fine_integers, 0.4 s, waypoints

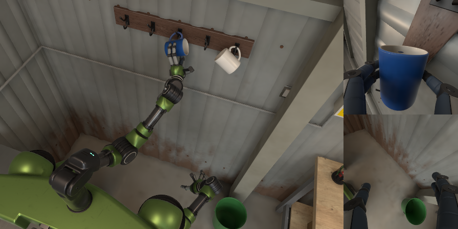R 529 -263 796, 56 32 -77, 74 -61 28, 126, tips 0 -75 146, 12 74 147, -12 74 147. L 854 -11 1473, 73 34 59, 68 -26 -69, 68, tips 0 43 145, 12 -42 146, -12 -42 146. Camera -112 -290 2333, 56 16 -81, 33 -94 4
52928,-26305,79643,-25911,-13695,-10620,12610,0,-7483,14560,1151,7361,14675,-1152,7361,14675,85406,-1095,147316,-10057,3088,-15451,6766,0,4311,14483,1152,-4177,14645,-1151,-4153,14649

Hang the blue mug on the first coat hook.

52901,-26308,79663,-25916,-13709,-10638,12610,0,-7483,14560,1151,7360,14675,-1152,7360,14675,84769,-1111,148716,-10910,3830,-14872,5266,0,1220,13789,1152,-1627,14239,-1151,-1605,14243
